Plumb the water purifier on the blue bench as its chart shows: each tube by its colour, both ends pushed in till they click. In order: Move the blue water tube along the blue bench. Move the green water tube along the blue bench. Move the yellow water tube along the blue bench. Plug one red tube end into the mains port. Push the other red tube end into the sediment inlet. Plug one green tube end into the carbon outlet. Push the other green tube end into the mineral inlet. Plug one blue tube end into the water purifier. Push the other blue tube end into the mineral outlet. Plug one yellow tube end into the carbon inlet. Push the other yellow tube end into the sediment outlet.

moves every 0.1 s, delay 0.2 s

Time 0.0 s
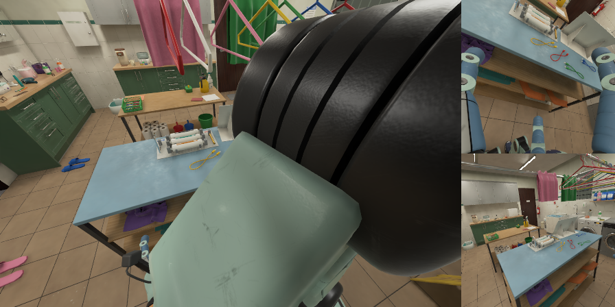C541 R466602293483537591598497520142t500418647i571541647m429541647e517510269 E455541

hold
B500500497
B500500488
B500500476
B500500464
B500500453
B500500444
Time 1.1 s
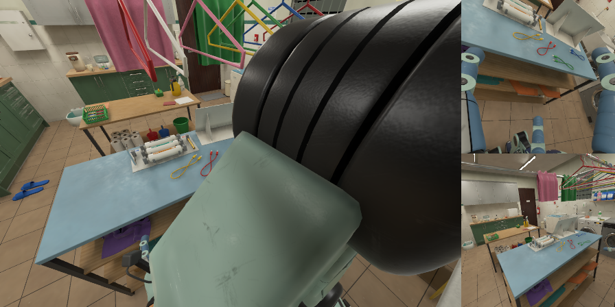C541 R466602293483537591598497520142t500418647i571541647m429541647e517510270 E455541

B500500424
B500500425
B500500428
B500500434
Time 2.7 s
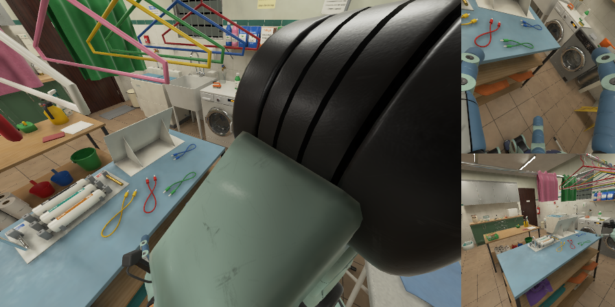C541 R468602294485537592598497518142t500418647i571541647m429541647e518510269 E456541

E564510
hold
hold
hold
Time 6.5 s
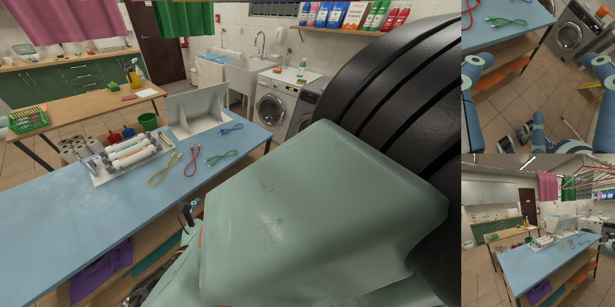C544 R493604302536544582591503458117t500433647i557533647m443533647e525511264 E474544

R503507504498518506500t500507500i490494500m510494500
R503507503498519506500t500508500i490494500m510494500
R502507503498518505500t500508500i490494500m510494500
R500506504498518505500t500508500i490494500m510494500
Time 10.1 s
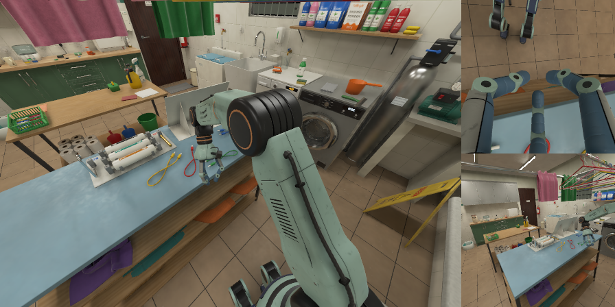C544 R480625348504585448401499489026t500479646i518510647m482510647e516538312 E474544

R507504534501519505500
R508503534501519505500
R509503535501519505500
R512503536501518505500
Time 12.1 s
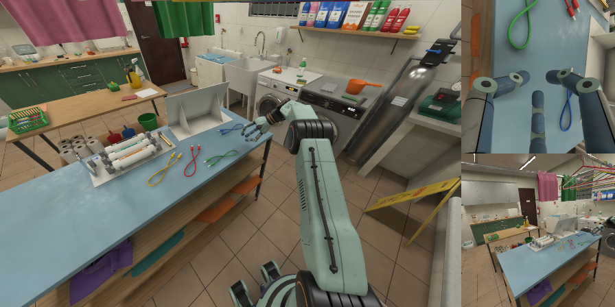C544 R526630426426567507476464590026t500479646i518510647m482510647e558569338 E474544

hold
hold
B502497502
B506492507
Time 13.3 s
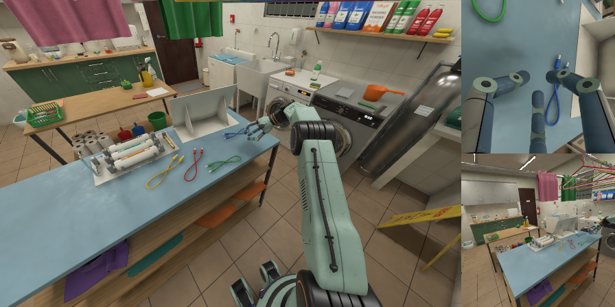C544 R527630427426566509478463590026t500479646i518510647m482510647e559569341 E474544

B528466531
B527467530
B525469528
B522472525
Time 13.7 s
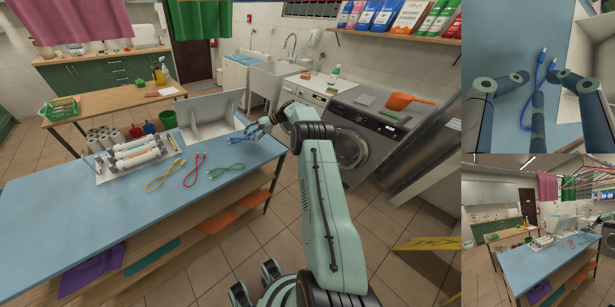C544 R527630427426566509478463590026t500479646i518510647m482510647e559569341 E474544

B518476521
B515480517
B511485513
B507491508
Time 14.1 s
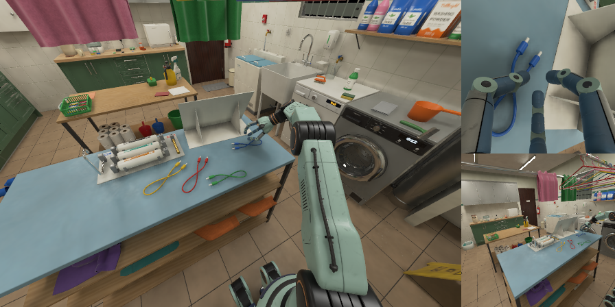C544 R527630427426566509478463590026t500479646i518510647m482510647e559569339 E474544

hold
hold
hold
hold
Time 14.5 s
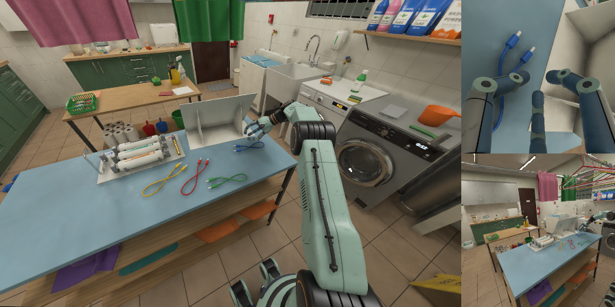C544 R527630427426566509478463590026t500479646i518510647m482510647e559569338 E474544

hold
hold
hold
R495509492500493499500
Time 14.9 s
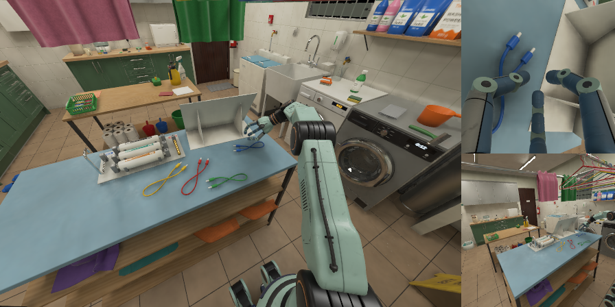C544 R527630427426566509478463590026t500479646i518510647m482510647e559569338 E474544

R490518484500486498500
R488522482500483499500
R489522482500483499500
R490521483500484500500
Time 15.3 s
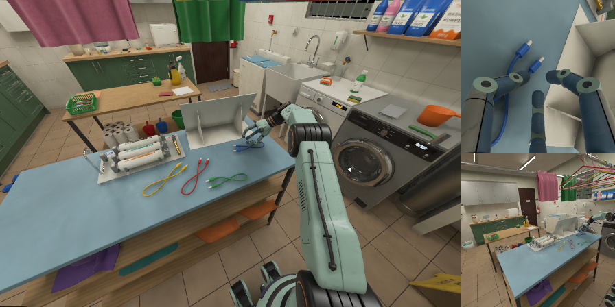C544 R524636421427568497462464585026t500479646i518510647m482510647e557573340 E474544

R491520486500487500500
R495518492500493500500
R498513497
R500507499
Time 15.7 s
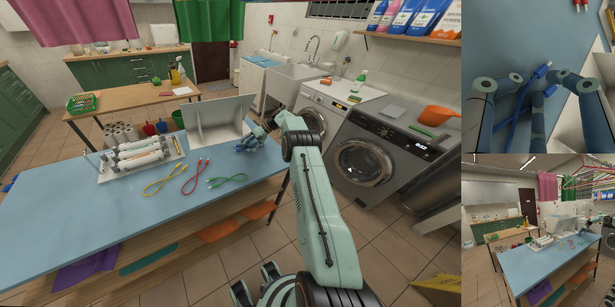C544 R520645415429568484447463577026t500479646i518510647m482511647e555581342 E474544

hold
hold
R499504500t500502501i496498500m502495500
R499502500
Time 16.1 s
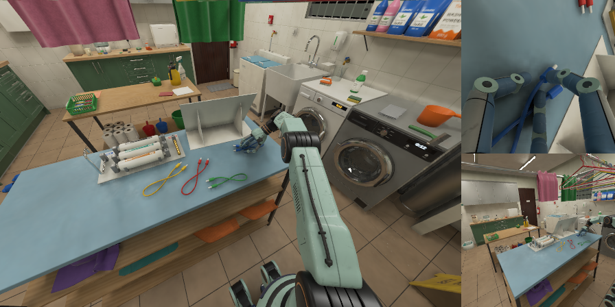C544 R520645415429568484447463576024t500481645i518510647m484513646e555581342 E474544

R498503500t500502501i495498500m502495500
R498504500t500503501i495498500m502495500
R499504500t500503501i495497500m502496501
Rt500503501i495497500m502496501
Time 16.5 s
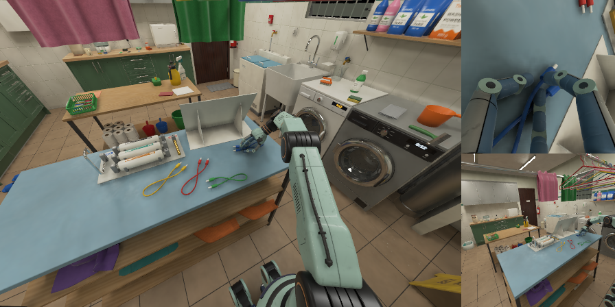C544 R520646415429568484447463576015t500485646i514508647m488510646e555581342 E474544

Rt500504501i495497500m502496501
R499503500t500504501i495497500m503495500
R499503500500500500500t500504501i495497500m504495500
Rt500505500i493496499
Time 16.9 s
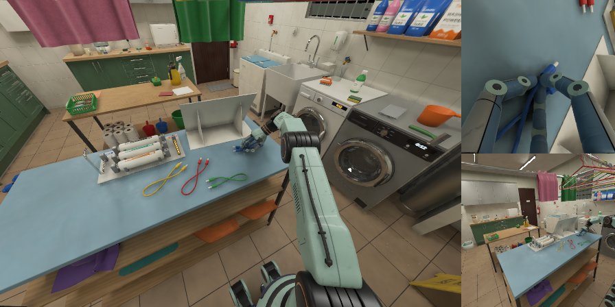C544 R520646415429568484447463576006t500491647i510506648m491508647e555581342 E474544

Rt500500499i492495498m501496499
Rt500503499i494496497m503495498
R499498500t500510495i487492492m511490493
R499490500t500516492i481488486m518487488
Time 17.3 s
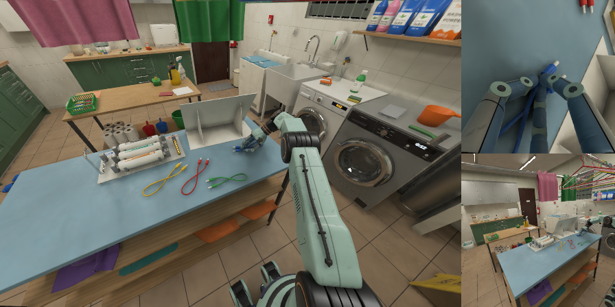C544 R520646415429568484447463576004t500491647i508505649m492508648e555581342 E474544

R499478501t500517491i479487485m519486487
R500469501t500511494i485491490m513489492
R500465499t500509496i488493493m510491494
R498463497
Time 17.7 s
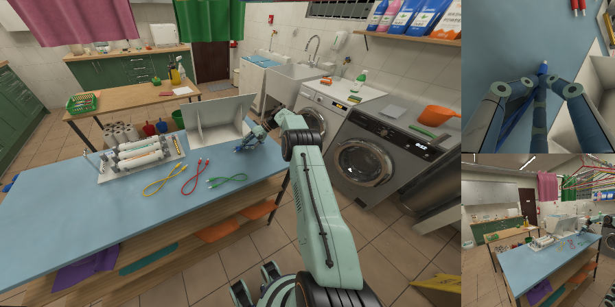C544 R520638415429568484447463576001t500492647i506504648m493507648e555577341 E474544

R494465488
R489469477
R484477465t500510495i488492492m512490493
R480484458t500512494i486491490m514489491
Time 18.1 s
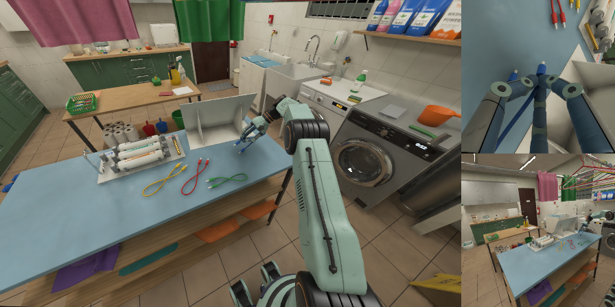C544 R518623410429568484447463577001t500492648i506504648m493508648e553562336 E474544

R479488455t500513493i484490489m515488489
R481490459t500515492i482489488m517487488
R488494474t500516491i480488486m519486486
Rt500518490i479487484m520485485
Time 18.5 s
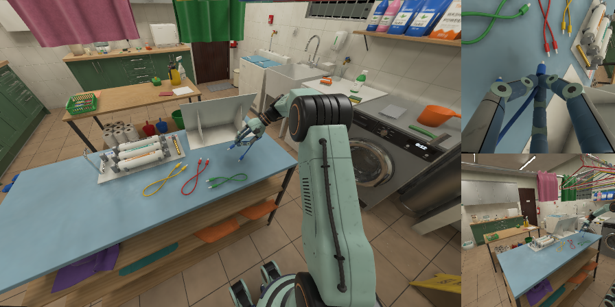C544 R509617391428568484448463577000t500492647i506504648m493507648e547540322 E474544

Rt500515491i482489486m518486487
R501500501499499500500t500511494i487492491m512490492
Rt500509495i489493493m510491493
R500500500
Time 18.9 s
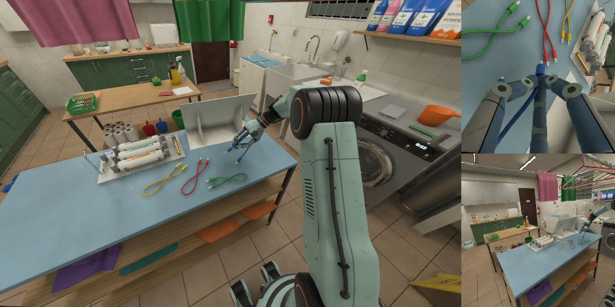C544 R508617389429568483447463576000t500492647i506504648m493507648e546539321 E474544

hold
hold
hold
hold
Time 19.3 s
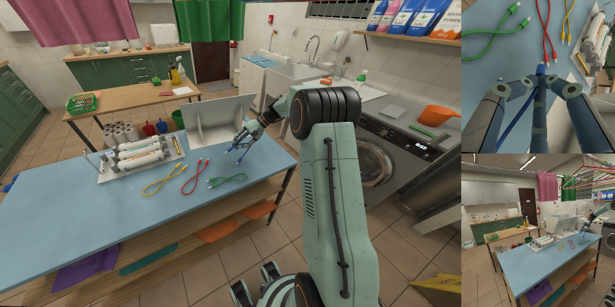C544 R508617389429568483447463576001t500492647i506504648m493507648e546539321 E474544

hold
hold
hold
hold
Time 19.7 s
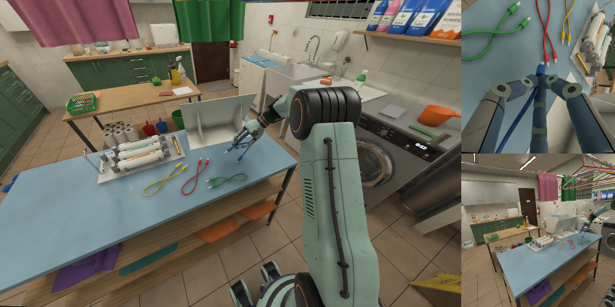C544 R508617389429568483447463576001t500492647i506504648m493507648e546539321 E474544

hold
hold
hold
hold
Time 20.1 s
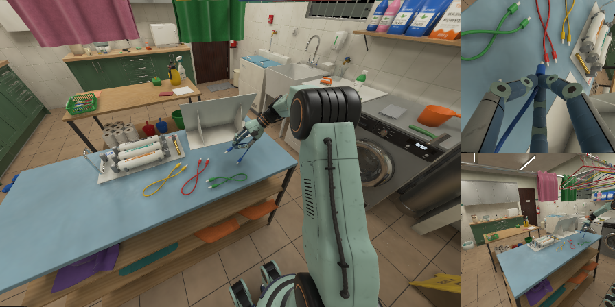C544 R508617389429568483447463576001t500492647i506504648m493507648e546539321 E474544

hold
hold
hold
hold
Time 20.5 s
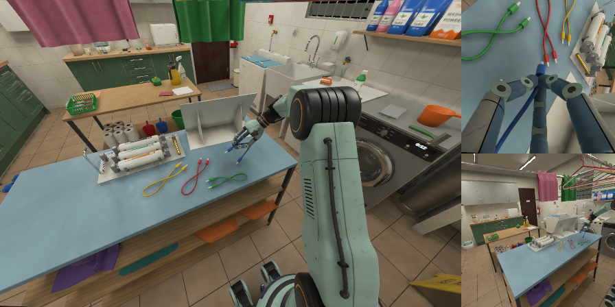C544 R508617389429568483447463576001t500492647i506504648m493507648e546539321 E474544

hold
hold
hold
hold
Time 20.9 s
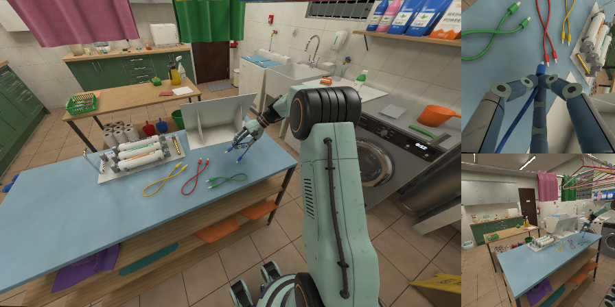C544 R508617389429568483447463576001t500492647i506504648m493507648e546539321 E474544

hold
hold
hold
hold
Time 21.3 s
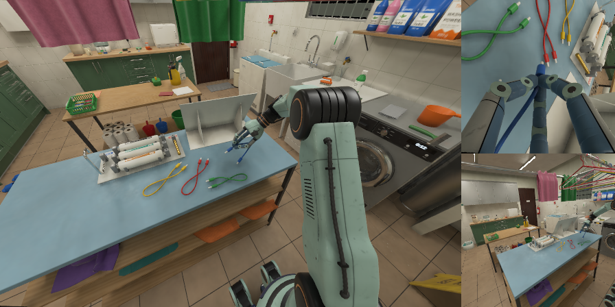C544 R508617389429568483447463576001t500492647i506504648m493507648e546539321 E474544

hold
hold
hold
hold
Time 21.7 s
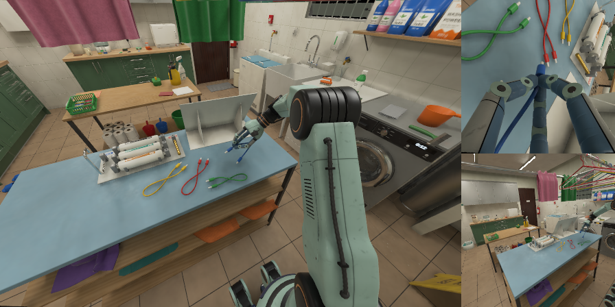C544 R508617389429568483447463576001t500492647i506504648m493507648e546539321 E474544

hold
hold
hold
R499491501500508500500
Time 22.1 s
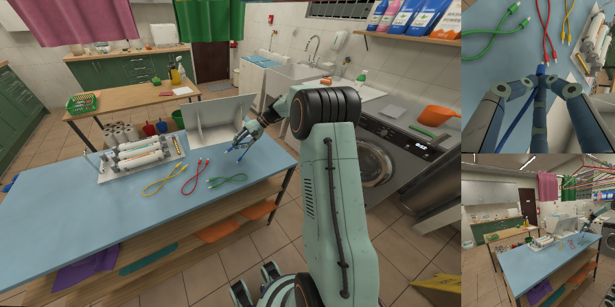C544 R508617389429568483447463576001t500492647i506504648m493507648e546539321 E474544

R498483503499516500500
R498480502499519500500t500510495i488493492m511490493
R498481502499519501500i489493493m510491493
R497481499499519501500
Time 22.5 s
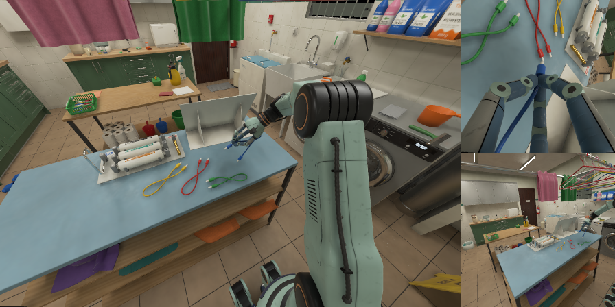C544 R507611391427568496462464585001t500492647i506504648m493507648e546533315 E474544

R496483495499519502500
R495487492499518502500
R496491492499517501500
R498496495499511500500
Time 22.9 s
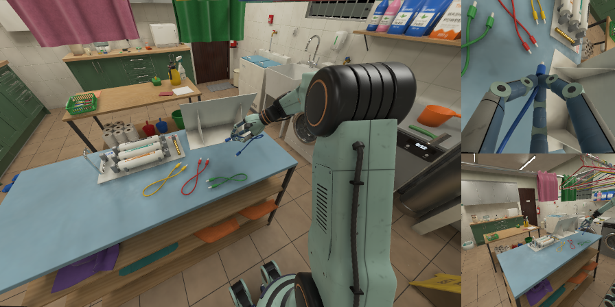C544 R505604390426566516489465593001t500492647i506504648m493507648e545523303 E474544

hold
hold
hold
hold
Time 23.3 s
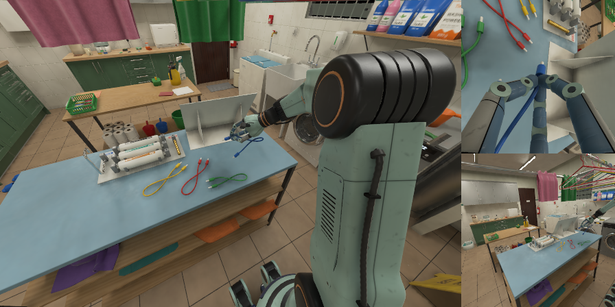C544 R505603389428566523498466594001t500492647i506504648m493507648e544521298 E474544

hold
E501500
E513501
E537504
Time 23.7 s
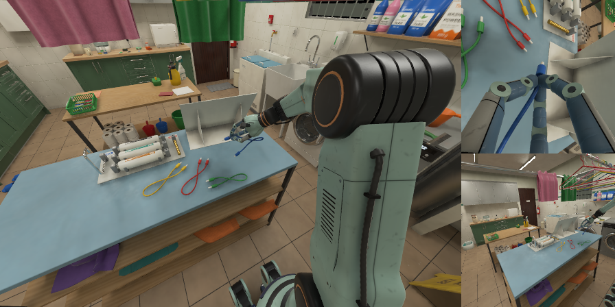C544 R505603389428566523498466594001t500492647i506504648m493507648e544521299 E474544

E569507
E601510
E627513
E644515
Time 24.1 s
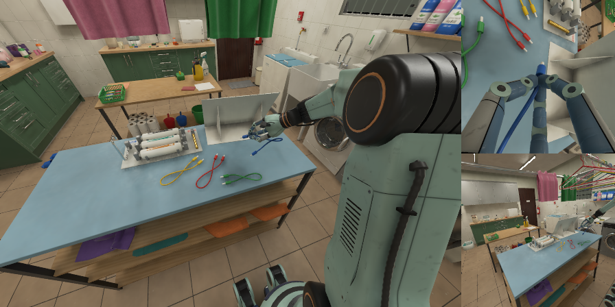C545 R543602383436566539521466592001t500492647i506504648m493507648e559520286 E488545

E650516
E647515
E633513
E609511
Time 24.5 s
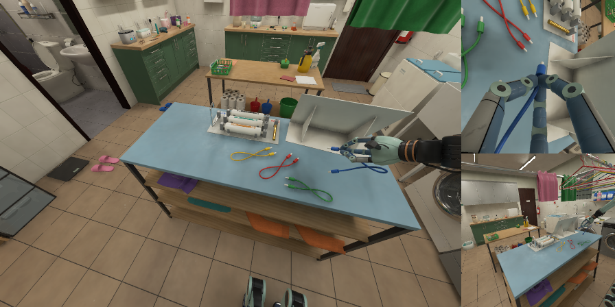C549 R625601329472566570571466561001t500492647i506504648m493507648e581519242 E525549

E578508
hold
hold
hold
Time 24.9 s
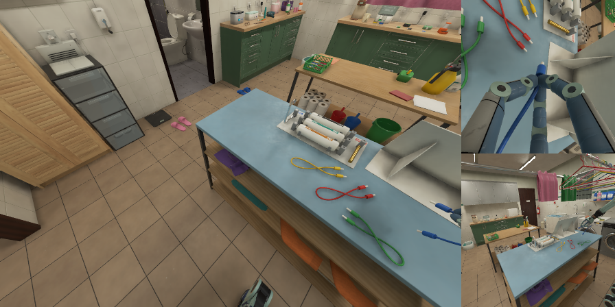C551 R653600274501566575589466529001t500492647i506504648m493507648e579518210 E547551

hold
hold
hold
hold
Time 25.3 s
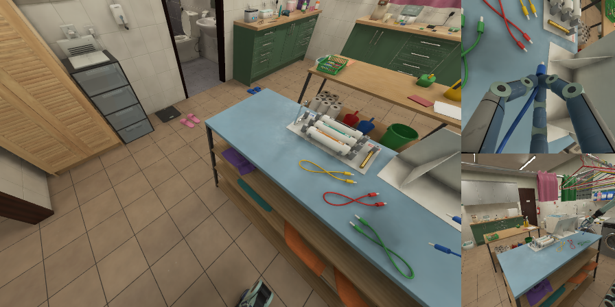C551 R654600271502566575590466527001t500492647i506504648m493507648e578518209 E549552

hold
hold
hold
hold
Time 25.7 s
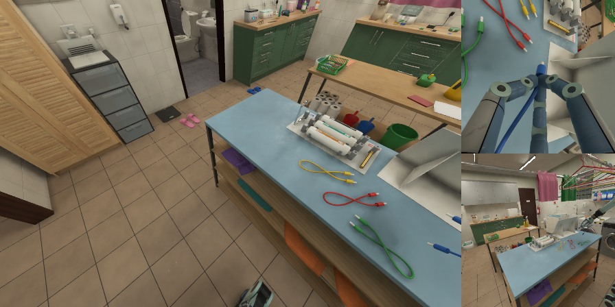C551 R654600271502566575590466527001t500492647i506504648m493507648e578518209 E549552

hold
hold
hold
hold
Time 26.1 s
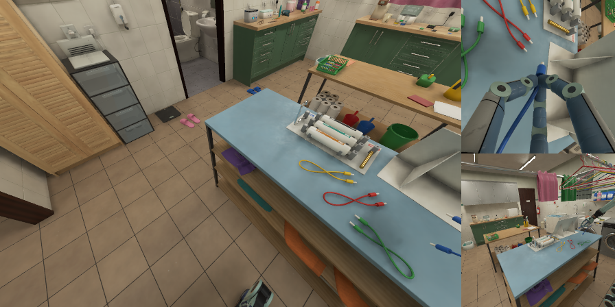C551 R654600271502566575590466527001t500492647i506504648m493507648e578518209 E549552

hold
hold
hold
hold
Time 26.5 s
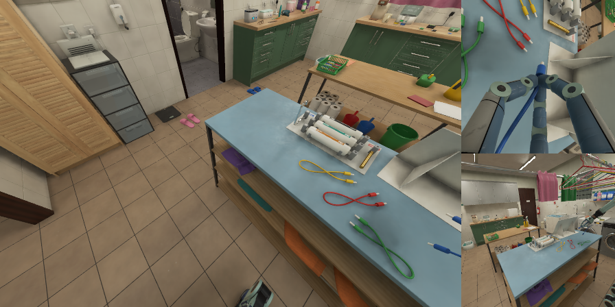C551 R654600271502566575590466527001t500492647i506504648m493507648e578518209 E549552

hold
hold
hold
hold
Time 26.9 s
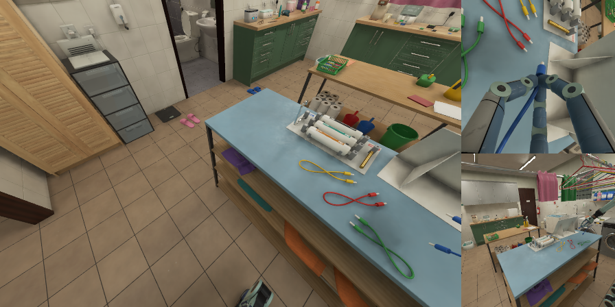C551 R654600271502566575590466527001t500492647i506504648m493507648e578518209 E549552

hold
hold
hold
hold
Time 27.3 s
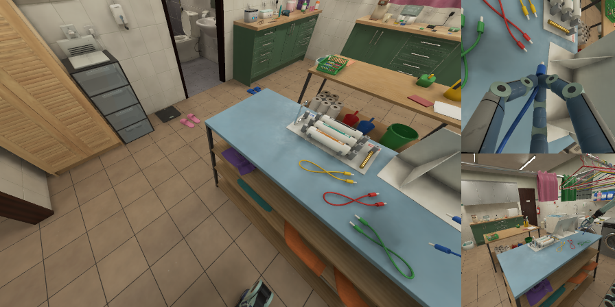C551 R654600271502566575590466527001t500492647i506504648m493507648e578518209 E549552

hold
hold
hold
hold
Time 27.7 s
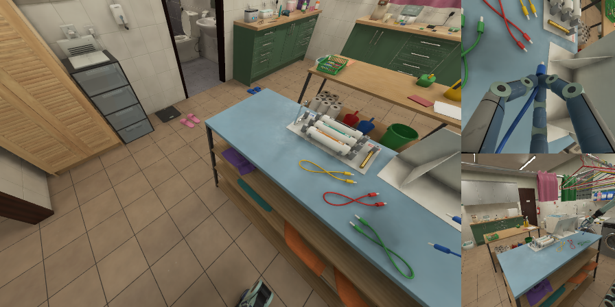C551 R654600271502566575590466527001t500492647i506504648m493507648e578518209 E549552

E488499
E463496
E429493
E397490
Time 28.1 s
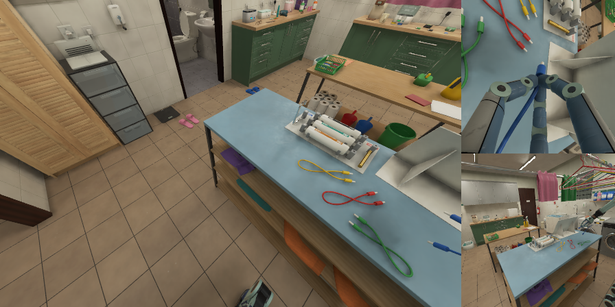C551 R652600278499566575589466531001t500492647i506504648m493507648e579518213 E546551

E373488
E361487
E361487
E376488
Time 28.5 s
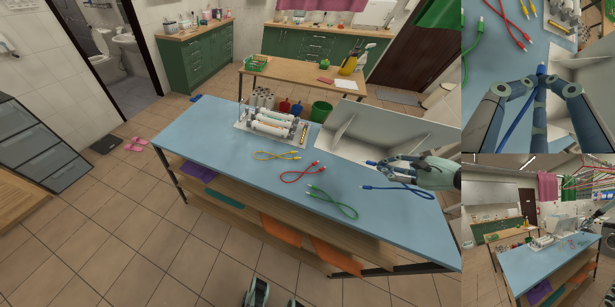C548 R612601344463566566563466570001t500492647i506504648m493507648e579519251 E517549

E404490
E439494
hold
hold
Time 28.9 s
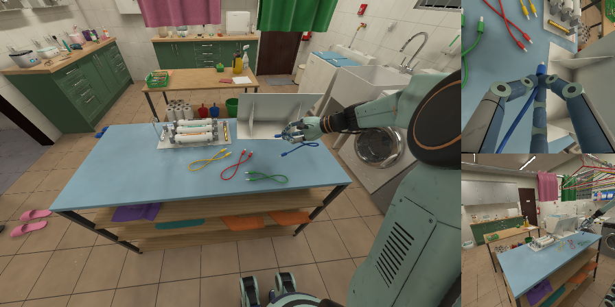C546 R550602381438566542525466590001t500492647i506504648m493507648e562520284 E491546

hold
hold
hold
hold
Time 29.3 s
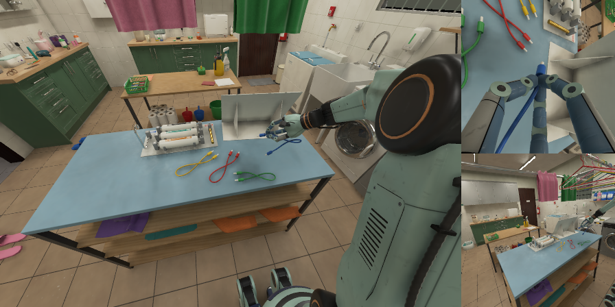C545 R544602383436566540521466591001t500492647i506504648m493507648e559520286 E488546

hold
hold
hold
hold
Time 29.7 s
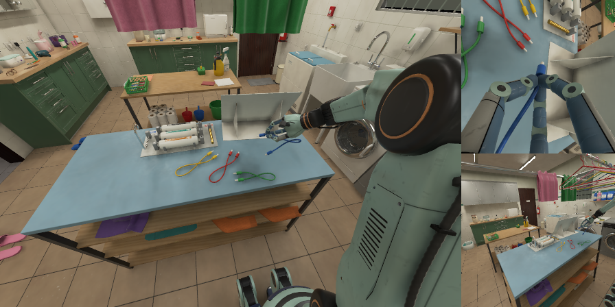C545 R544602383436566540521466591001t500492647i506504648m493507648e559520286 E488546

B500501500
B500502500
R499499500
B500502500
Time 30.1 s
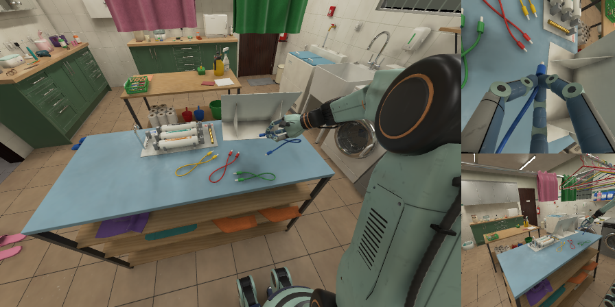C546 R544602383436566540521466591001t500492647i506504648m493507648e559520286 E488546

B500502500
B500503500
B500503500
B500503500
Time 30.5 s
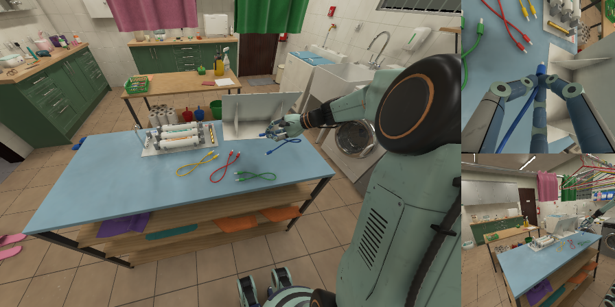C546 R543602383436566540521466591001t500492647i506504648m493507648e559520286 E488546

B501503500
B501504500
B500504500
B500504500
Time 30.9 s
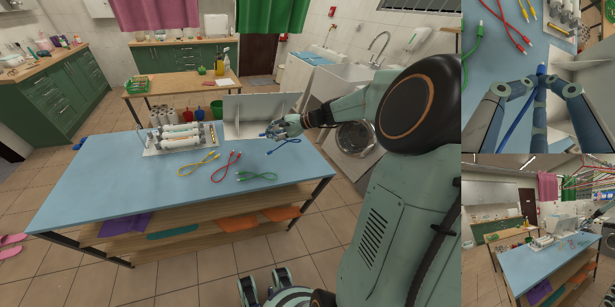C546 R543602383436566540521466591001t500492647i506504648m493507648e559520286 E488546

B500505500
B500505500
B501505500
B501505500
